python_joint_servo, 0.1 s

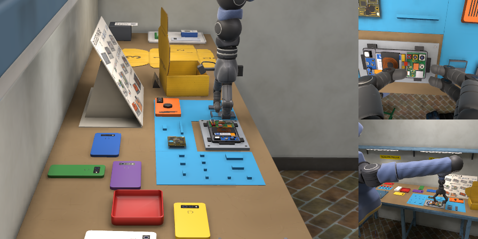R joints 103 54 -128 97 -62 5 -153, 749 -470 44, 0 1 -100, 26 -97 -1, 48, tips 0 -36 159, 15 35 160, -15 35 160. Torso joints 743. Base. Camera 514 1228 622, 20 -92 -33, -97 -22 3
arm.servo_j([1.799, 0.936, -2.236, 1.685, -1.075, 0.079, -2.679])
arm.gripper.move(0.048)
arm.move_thumb(0.000, -0.036, 0.159)
arm.move_index(0.015, 0.035, 0.160)
arm.move_middle(-0.015, 0.035, 0.160)
torso.move(0.743)
base.move(0.000, 0.000, 0.000)

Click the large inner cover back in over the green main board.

arm.servo_j([1.812, 0.971, -2.259, 1.625, -1.074, 0.104, -2.767])
